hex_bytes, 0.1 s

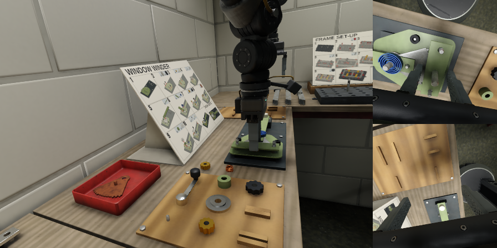R 316 93 850, 0 100 0, 91 0 -42, 100. L 153 216 495, 0 100 0, -41 0 -91, 48. Base. Camera 1126, -3 29 96, 99 11 0

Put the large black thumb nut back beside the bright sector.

80080080080080080016C80784973780080478D8FE800800800
